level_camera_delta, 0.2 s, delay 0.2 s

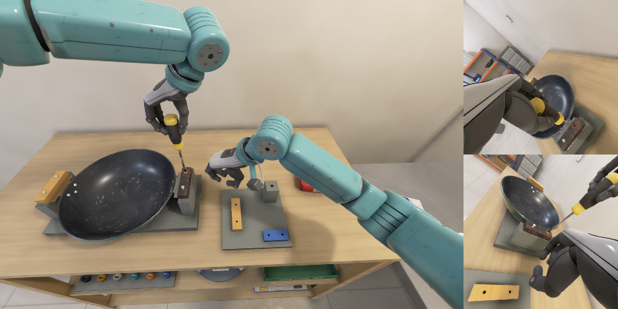R -21 434 312, 0 100 0, -90 0 44, 6, tips 17 32 106, 18 63 108, 6 43 75. L -143 282 364, 0 100 -1, 98 -1 -18, 23, tips 16 -26 125, 24 -64 125, 6 -63 125. Base. Head -3 46. Camera 576, 0 72 70, 100 0 0

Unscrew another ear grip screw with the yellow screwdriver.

R500500501500500500499t500499500i500500500m500500500 L500494499500464500485t503478494i499513496m500508497 B500500500
